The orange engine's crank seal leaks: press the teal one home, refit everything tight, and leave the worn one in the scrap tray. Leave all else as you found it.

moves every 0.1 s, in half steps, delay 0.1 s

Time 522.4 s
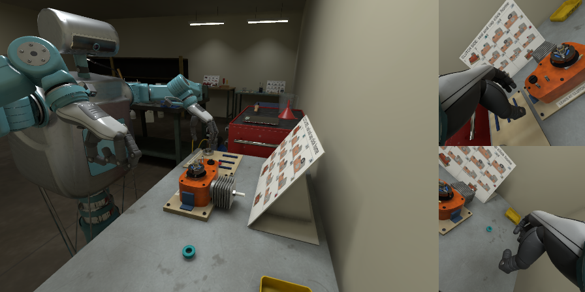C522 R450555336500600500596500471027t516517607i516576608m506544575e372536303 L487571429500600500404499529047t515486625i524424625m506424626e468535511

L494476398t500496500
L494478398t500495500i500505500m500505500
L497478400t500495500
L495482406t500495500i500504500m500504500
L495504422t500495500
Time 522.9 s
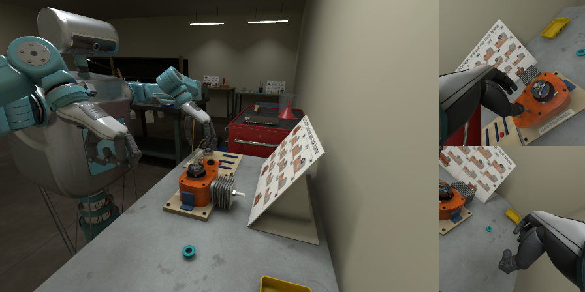C522 R450555336500600500596500471027t516517607i516576608m506544575e372535303 L485564402500600501404499529034t515479625i524430625m506430626e469531483

L497526442t500497500
L500546468t500493499i500504500m500504499e495518476
L501554490t500498500i500501500m501500500e500522496
L500546500i500499500
L498532500i500498500m500498500
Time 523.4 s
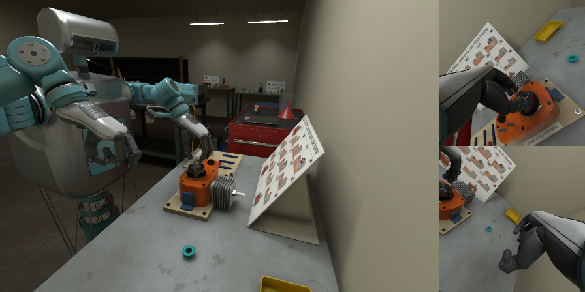C522 R450554336500600500596500471027t516517607i516576608m506544575e372535303 L485574391500600500404500529025t515473624i524434625m506433625e467533471

L500518500
hold
hold
Lt500496500i500503500m500502500
Lt500494500i500505500m500505500
Lt500494500i500505500
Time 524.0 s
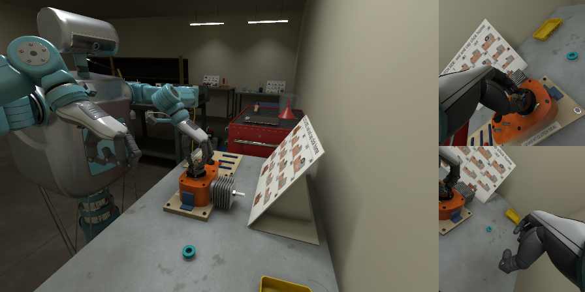C522 R450555336500600500596500471027t516517607i516576608m506544575e372535303 L485577391500600500404500529027t515474625i524433626m506432625e467536472

Lt500494500i500506500m500505500
Lt500495500i500506500m500505500
Lt500495500i500506500m500505500
Lt500500499i500506499m500505500
Li500501499m500505500
